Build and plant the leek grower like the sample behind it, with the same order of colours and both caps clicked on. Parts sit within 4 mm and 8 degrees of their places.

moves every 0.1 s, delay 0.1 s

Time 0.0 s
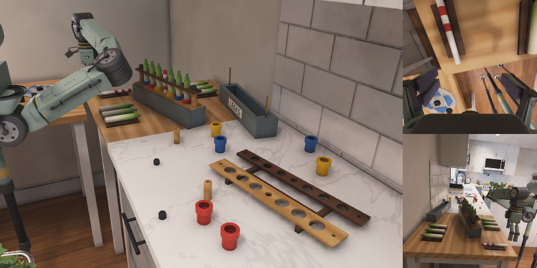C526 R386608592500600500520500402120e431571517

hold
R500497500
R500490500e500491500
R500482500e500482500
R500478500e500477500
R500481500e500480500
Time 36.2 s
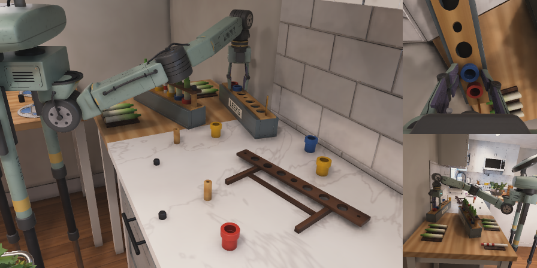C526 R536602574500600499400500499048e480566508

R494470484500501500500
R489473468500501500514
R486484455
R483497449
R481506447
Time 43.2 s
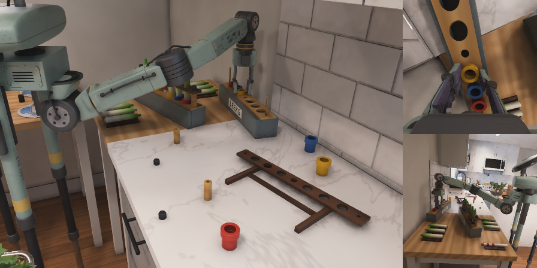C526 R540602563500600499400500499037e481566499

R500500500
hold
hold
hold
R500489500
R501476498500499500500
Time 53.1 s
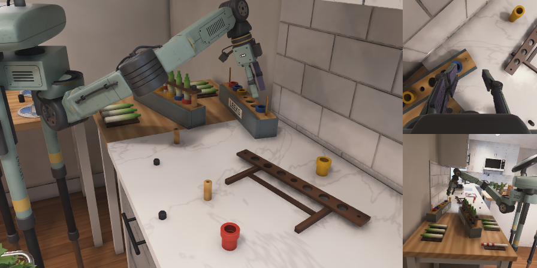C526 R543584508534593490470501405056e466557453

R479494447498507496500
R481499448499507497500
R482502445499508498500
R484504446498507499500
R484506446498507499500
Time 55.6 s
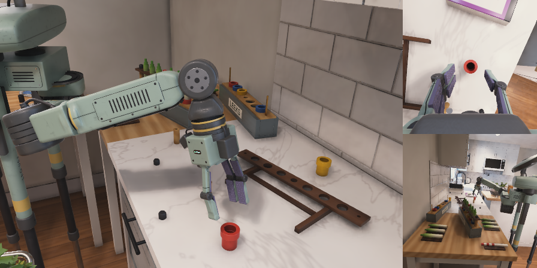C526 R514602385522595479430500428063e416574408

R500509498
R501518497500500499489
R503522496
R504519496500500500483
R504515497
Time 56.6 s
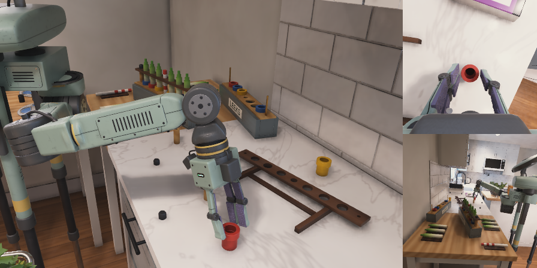C526 R515613383522595478430500428044e415579407

R500501500
hold
hold
R500501500500500500495
hold
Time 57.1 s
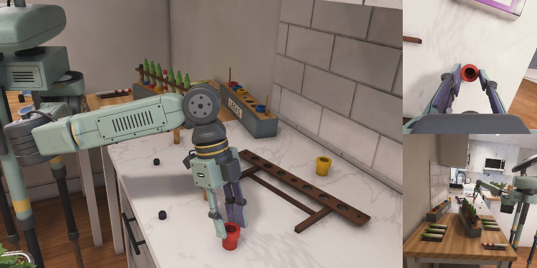C526 R515613383522595478430500428037e415579407

hold
R500492500e503501500
R501484504e503495502
R503477516e503488504
R504475530499499499500
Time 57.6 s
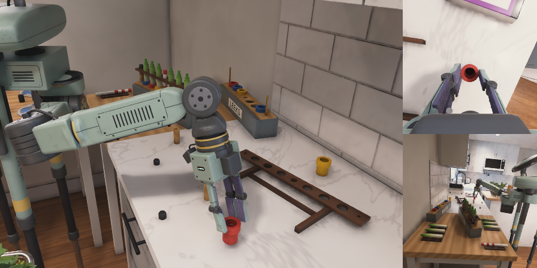C526 R516609384522595478430500428037e416579407

R507476543499497499500
R507482549499497500500
R508484554499497500500
R508487553500497499500
R508489554500497499500
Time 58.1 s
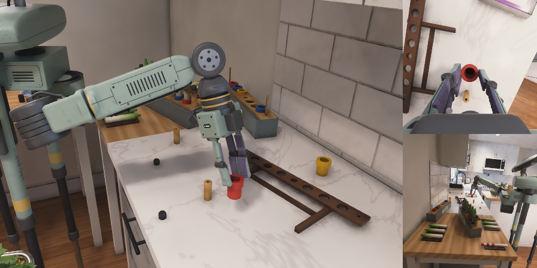C526 R519598409525594477434499425037e419571410

R508490554500498499500
R509491556500497499500
R508492554500497500500
R508492556500497500500e525492514
R509491556500497500500
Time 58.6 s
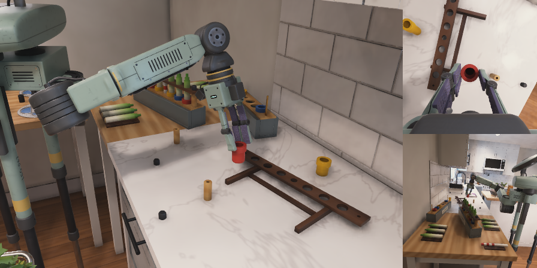C526 R523593438527594478438500422037e428565415

R509492555
R509493554500498500500
R509494554501497500500
R510494555501497500500
R511494556501497500500
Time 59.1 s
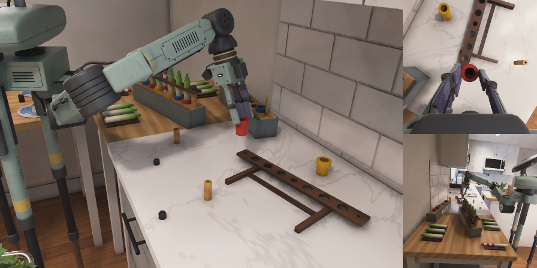C526 R528589469528594479441500419037e442559426

R511494554500497500500
R512495554501497500500
R513495553501497500500
R514496554501497500500
R515497554501497500500
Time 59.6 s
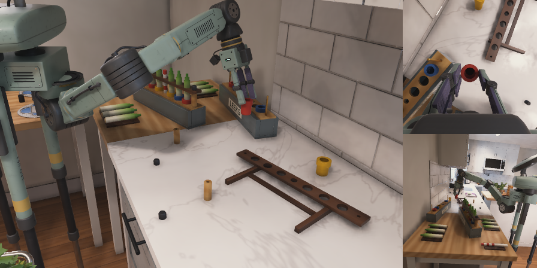C526 R535586498528594481445500416037e458555443

R517500554501497500500
R518502551500497501500
R518505547500497501500
R517508538501498500500
R514512527501498499500
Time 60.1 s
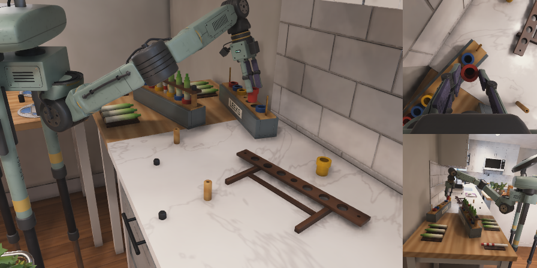C526 R544587525527595483450499414037e471554467

R510514515
R505510506501499500500
hold
hold
hold
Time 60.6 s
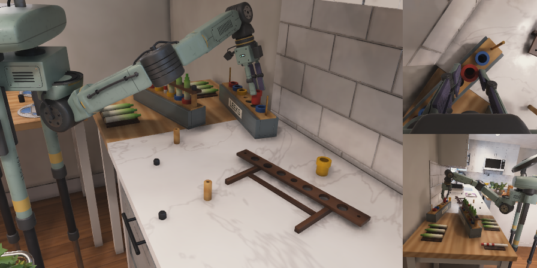C526 R547591531527595485451500413037e475557474

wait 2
R500503500
R499506500
R499509500
R499509500
R500511500
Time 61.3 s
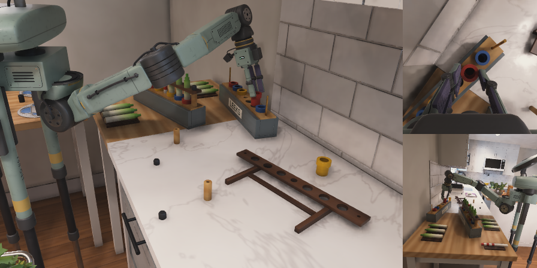C526 R547594531527595485451500413037e475558473

R500513500
R500514500
R500512500
R500508500
R500504500
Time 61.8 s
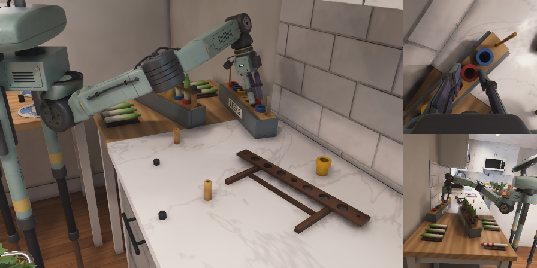C526 R547600531527595485451500413037e476561471

hold
hold
hold
R500500500499500500511
hold
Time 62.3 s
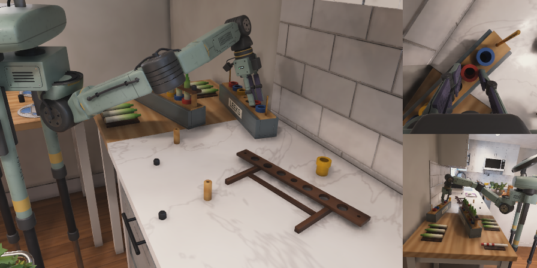C526 R547601531527595485451500413037e476561471

R500499500500500500500
hold
hold
hold
R499489500
R500476499
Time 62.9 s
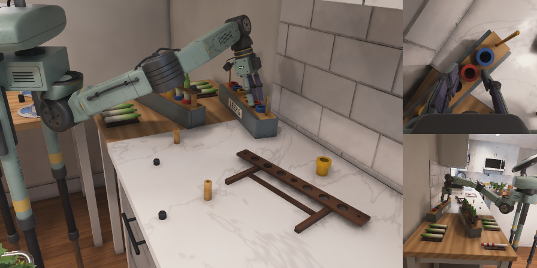C526 R547601531527595484451500413048e476561471

R502463492499500499500
R507460482499500498514
R513466469499500497500
R517478459499500497500
R520491453498500498500
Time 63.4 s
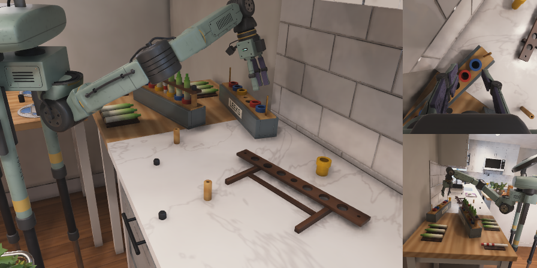C526 R550584524530594483451500413054e472554471

R522500450498500498500
R521508452499500497500
R521512451499500497500
R521514452498500497500
R520515453498500497500
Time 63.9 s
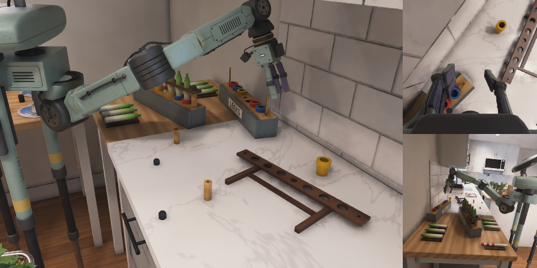C526 R561584498534592481451500413062e470556461

R520517452498500497500
R520518453499500497500
R520520454499500498500
R519520455499500498500
R516518460
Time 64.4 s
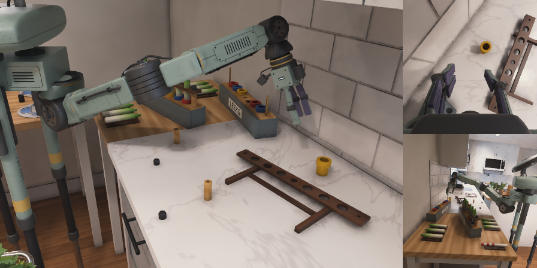C526 R572594472538590479451500413063e468563452

R514516465
R511514473
R508510481
R504505490
R501501497
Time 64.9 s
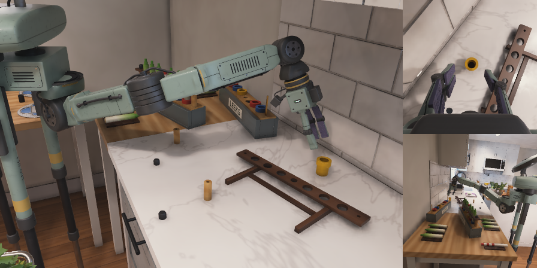C526 R579602455538590479451500413063e470569449

R500500500
hold
R500501500
R503509498
R506517496500500501489
R507521496
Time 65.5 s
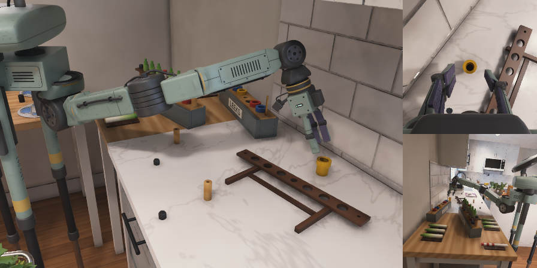C526 R580605454539590479451500413062e470570449

R507520496500500500483
R506514496
R504510497
R503506499
hold
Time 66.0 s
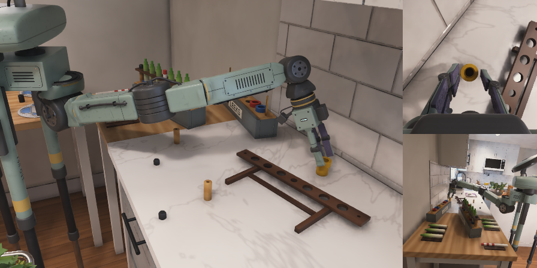C526 R583613452538590479451500413045e472574450

hold
R499499500500500500489
R500500500
hold
hold
R500500500500500500494
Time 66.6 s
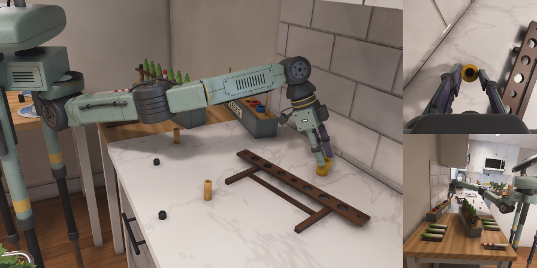C526 R583613452538590479451500413038e472575450

hold
hold
R500493500
R499485503
R495476512
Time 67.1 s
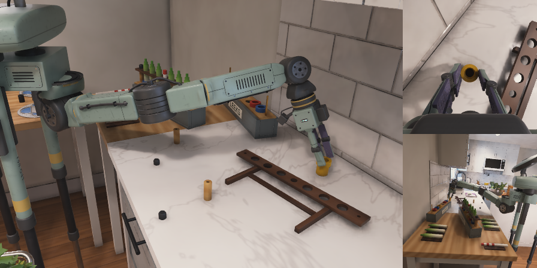C526 R583612452538590479451500413037e472574450

R492472522
R489471532
R487475539
R487478543499499500500e500489508
R486480545
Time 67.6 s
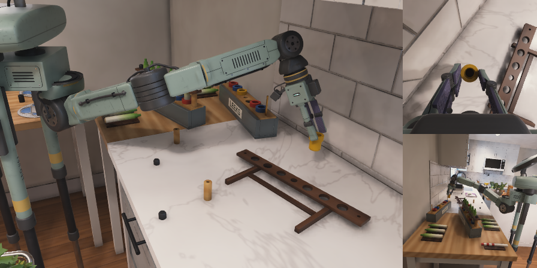C526 R579598465539590479451500413037e471566453

R486481546
R486482547
R486483547
R486485546
R486486547
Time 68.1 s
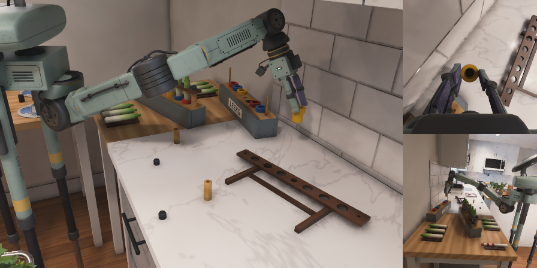C526 R571588490539590478452499412037e472560461

R485488547
R483490548
R482492546
R480495546
R478499546
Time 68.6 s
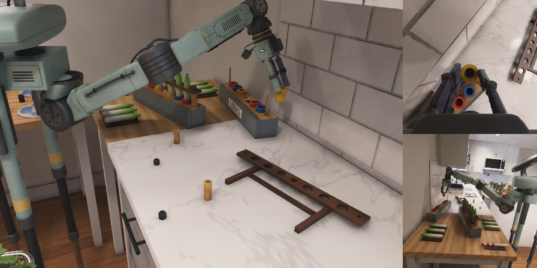C526 R562582515539590478452499412037e474555472

R476505544
R475511540501501501500
R475516534
R477518526
R482518518
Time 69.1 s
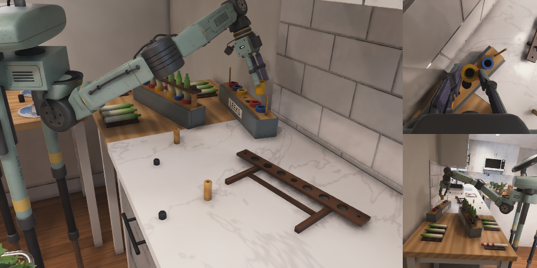C526 R549585538538590478451500413037e475554480

R488515511
R493509505
hold
hold
hold
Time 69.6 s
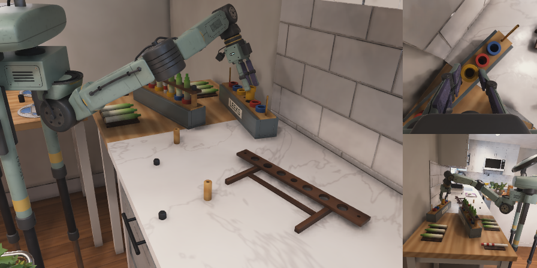C526 R543592543538590479451500413037e475555480

R501503500
R501506500
R500508500
R500509500
R500511500
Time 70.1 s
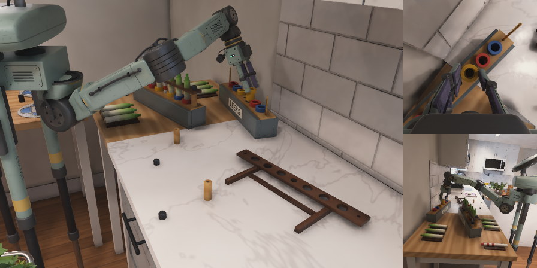C526 R543594543538590479451500413037e476556480

R500513500
R500513500
R501511499
R501508499
R500504500
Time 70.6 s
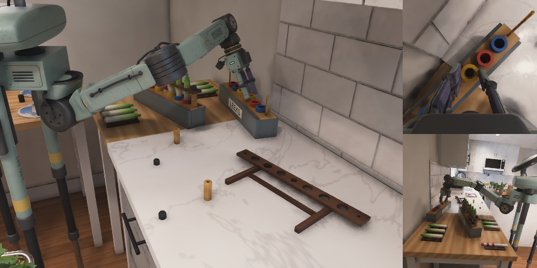C526 R544600543538590479451500413037e477559478

hold
R500501500
hold
R500500500
hold
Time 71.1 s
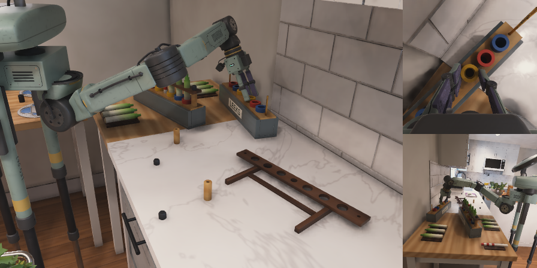C526 R544601543538590479451500413037e477559478

hold
hold
R499500500
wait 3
R500499500500500499511
hold
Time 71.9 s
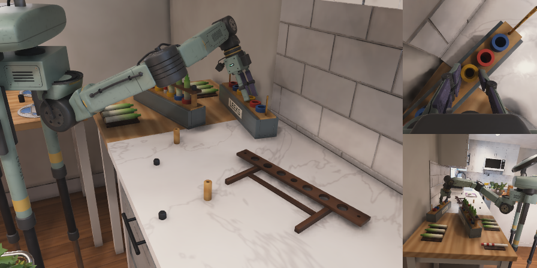C526 R543601543538590479451500413037e477559478

hold
hold
hold
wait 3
R499488501
R498476499
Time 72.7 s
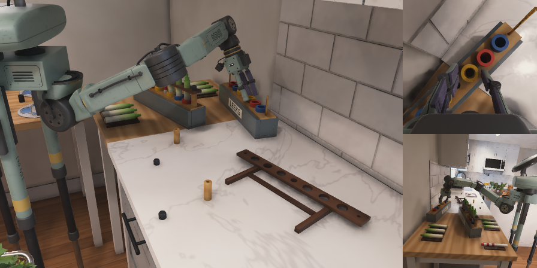C526 R543601543539590479451500413048e477559478

R493468487500500501500
R488466471500501501497e488487479
R485474459501500501500
R483483451501500502500
R482493449
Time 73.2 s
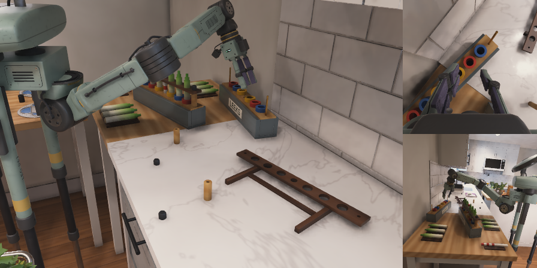C526 R539586533538590479451501413045e471553469

R482499449500500502500
R481503448500500502500
R482505448500500502500
R482507448500500502500
R482508447500501502500
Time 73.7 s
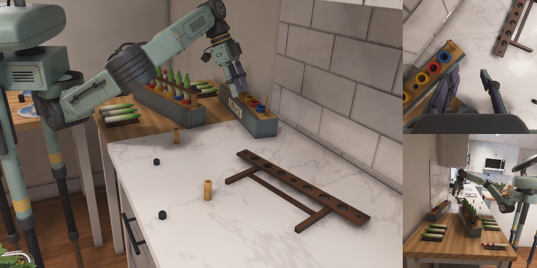C526 R529585505536591480451500413045e458553445

R482509448501501502500
R482510448501500502500
R482510448500500502500e469519466
R482510448500500502500
R483512448500500502500
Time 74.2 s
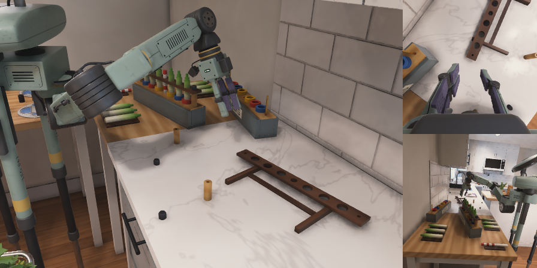C526 R519590477534592482451500413045e442561424

R483512449501501502500
R483512450501501502500
R483512450500500502500e460509483
R483512450500500502500e457502487
R482512451e461506489
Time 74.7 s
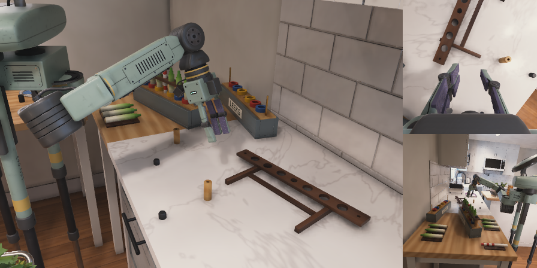C526 R510596449531594483451500413045e421570411

R484513454
R487512460
R490510469
R493507479
R496504489
